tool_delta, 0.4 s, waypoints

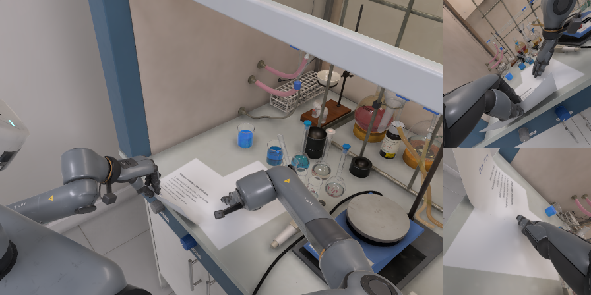R 72 797 668, 19 98 -5, -23 9 97, 27, tips 58 103 74, 33 141 99, 6 153 102, -22 144 97. L -174 703 686, 21 96 17, -72 26 -64, 0, tips 16 -39 125, 24 -53 126, 6 -50 126, -13 -48 120. Camera 799, 0 63 77, 100 -1 0

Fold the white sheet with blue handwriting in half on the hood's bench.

R500500502501500500501t499500500i500501496m500499500r500500500 L499444487469499496500t501494499i500503499m500504498r500499501
